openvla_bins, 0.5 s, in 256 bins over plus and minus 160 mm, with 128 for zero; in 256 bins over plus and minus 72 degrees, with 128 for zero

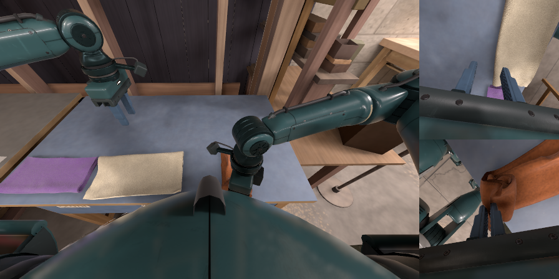R 82 149 402, 1 75 67, 33 -63 70, 7. L -252 -73 428, -1 65 76, 0 76 -65, 42. Base. Head 0 50. Camera 1243, 0 -64 -77

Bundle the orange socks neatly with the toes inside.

135 68 155 128 114 116 10 128 128 128 128 128 128 98 128 128 128 128 128
